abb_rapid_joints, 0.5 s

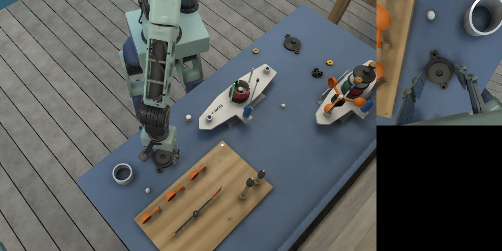R joints 2 34 -18 117 19 32 -1, 440 -121 23, 0 0 -100, -52 -85 0, 72. Torso joints 378. Base. Camera 852 -168 1004, -45 15 -88, 31 95 0
MoveAbsJ [1.8,33.8,-17.6,117.2,18.8,31.8,-1.2], vmax, fine, tool0;
g_MoveTo 71.5;
Set_torso [378.0];
Set_base [0.0,0.0,0.0];

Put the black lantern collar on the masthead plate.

MoveAbsJ [0.8,31.9,-18.7,117.3,18.0,33.5,0.3], vmax, fine, tool0;
g_MoveTo 61.5;
